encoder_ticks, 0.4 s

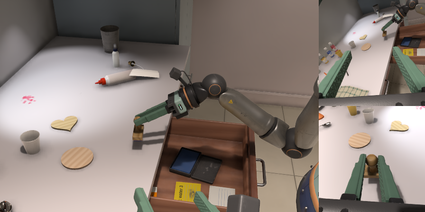R joints 2 17 21 119 -146 64 -2, 518 -366 219, 89 6 -45, -3 -98 -19, 22. L joints 36 31 -1 116 -85 82 -42, 440 111 426, 28 -92 -27, -94 -20 -29, 80. Torso joints 248. Camera 452 461 815, 1 -83 -55, -100 -1 0
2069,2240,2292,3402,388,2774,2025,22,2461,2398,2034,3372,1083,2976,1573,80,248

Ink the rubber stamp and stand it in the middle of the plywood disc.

2260,2240,2170,3186,371,2727,1992,0,2462,2398,2034,3371,1084,2977,1573,80,247
